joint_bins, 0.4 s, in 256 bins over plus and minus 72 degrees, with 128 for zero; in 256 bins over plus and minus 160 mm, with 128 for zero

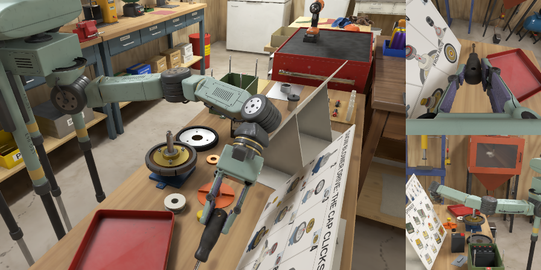R joints -11 97 86 58 38 72 55, 787 -394 121, -26 -76 -59, -97 20 16, 31. Torso joints 610. Base. Camera 856 -794 570, -20 83 -53, 98 22 -2

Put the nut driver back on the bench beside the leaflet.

136 130 135 115 134 142 133 47 128 128 128 128
